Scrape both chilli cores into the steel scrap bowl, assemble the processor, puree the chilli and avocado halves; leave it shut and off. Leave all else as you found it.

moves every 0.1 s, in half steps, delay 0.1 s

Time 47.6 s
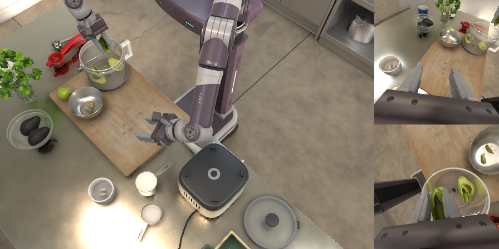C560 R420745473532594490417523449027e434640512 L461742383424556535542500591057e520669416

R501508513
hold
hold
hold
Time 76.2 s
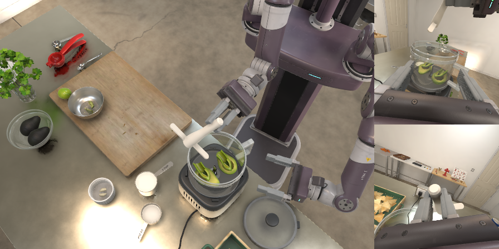C560 R513690355434513426431452554021e557627436 L553732341407506536536500593094e622678365

R521506485494536441500
R520512489494536441500
R518522492495532444500
R517532496497528451500
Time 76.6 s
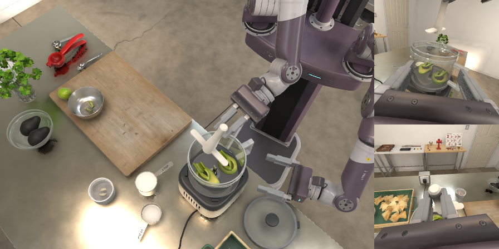C560 R518692351428541444434485574021e562624437 L553732341407506536536500593094e622678365

R511550500497520466500
R506566502497512481500
R500574504
R498572504
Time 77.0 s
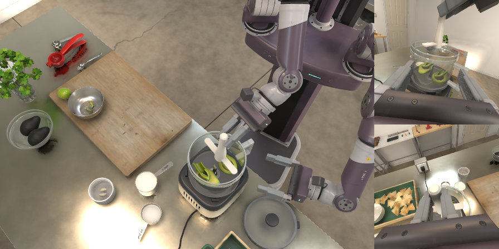C560 R520704351431555452443500582021e562627433 L553732341407506536536500593094e622678365

R498566504500500500500
R500558506
R500536506
R500510504
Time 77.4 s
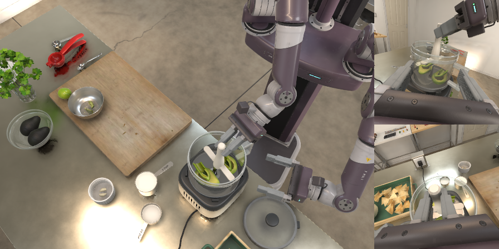C560 R520718351432555452443500582021e562634425 L553732341407506536536500593094e622678365

hold
hold
hold
hold
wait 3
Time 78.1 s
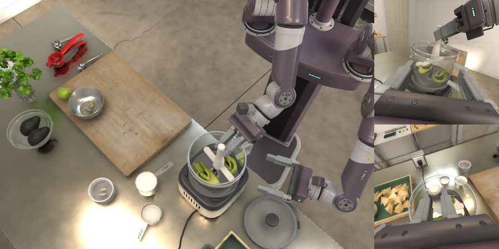C560 R520718351432555452443500582021e562635424 L553732341407506536536500593094e622678365

R498496504
hold
R498498504
hold
R498500504
R491504505498498499500
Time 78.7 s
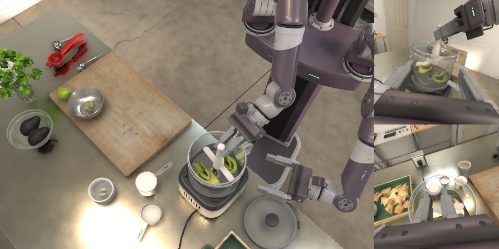C560 R519718351432555452443500582021e562635425 L553732341407506536536500593094e622678365

R486510507496494498500
R489512506
R495510507
R500506504
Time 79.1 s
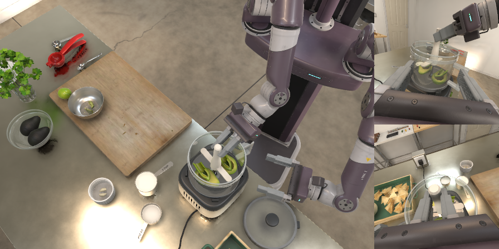C560 R517721351433555450441502580021e560635424 L553732341407506536536500593094e622678365

R501504503
R501502503
hold
hold
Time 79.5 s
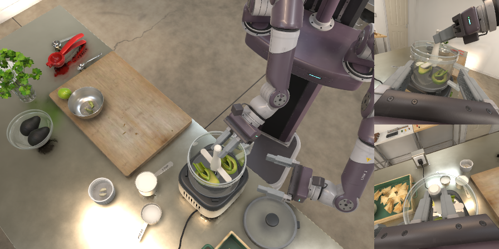C560 R517722351433555450441502581021e560636424 L553732341407506536536500593094e622678365

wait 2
R498500504
hold
R498500504
R499500502
